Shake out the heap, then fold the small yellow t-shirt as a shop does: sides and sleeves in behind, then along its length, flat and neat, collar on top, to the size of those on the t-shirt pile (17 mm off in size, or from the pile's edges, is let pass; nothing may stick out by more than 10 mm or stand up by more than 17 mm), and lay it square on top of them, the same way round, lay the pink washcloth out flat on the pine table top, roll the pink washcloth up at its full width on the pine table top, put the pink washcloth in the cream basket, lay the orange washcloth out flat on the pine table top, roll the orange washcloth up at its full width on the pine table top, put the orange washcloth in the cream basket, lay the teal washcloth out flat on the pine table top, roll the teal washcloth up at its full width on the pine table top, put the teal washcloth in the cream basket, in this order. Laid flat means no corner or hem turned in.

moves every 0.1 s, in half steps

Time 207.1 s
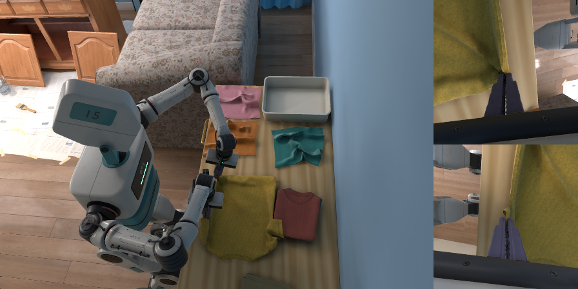C553 R450856427488599502598512486003e437770356 L458865480472596504405472513003e449778545

R536490499501500509500 L519496499502500516500e514500475
R536494499501500509500 L517498500503500518500
R538498498500500510500 L517498500503500518500
R538502498501500509500 L518502502503500518500
R536506499501500509500 L517504500503500518500
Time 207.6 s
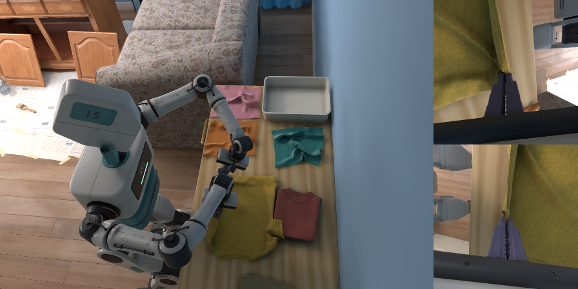C553 R459855427479598503597521487003e439773360 L463865481458590506410457512003e454781537

R535510497501500509500e510514520 L516504498502500516500
R535512497501500509500e510512525 L514504500502500516500
R535514497500500507500e511518526 L516506501502500516500
R535514497500500507500 L516508501503502515500
R535516497500500507500 L514508500503502515500
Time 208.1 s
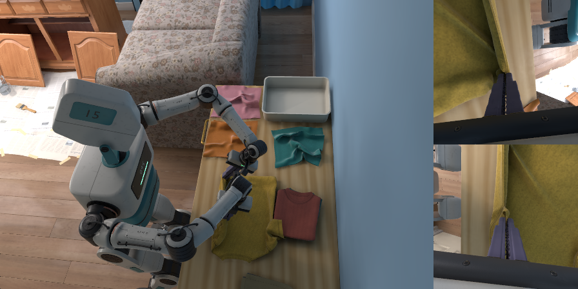C553 R470858426470595504594530487003e442778366 L468866480443582508419442511003e457786528

R533518498501500509500 L514508500503500515500
R532520500501500509500 L513508501502500516500
R532522500500500507500 L513508501502500513500
R529524496499500506500 L512510499501500512500
R527528496499500506500 L509512499503500510500
